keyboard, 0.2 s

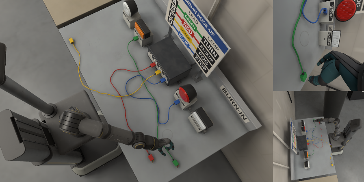R 161 1186 69, 40 72 -57, 82 0 57, 25, tips 13 13 104, 12 65 105, 6 36 62. Base. Camera 1255, 0 95 32, 100 0 0

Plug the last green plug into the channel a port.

> d2 f6 s6
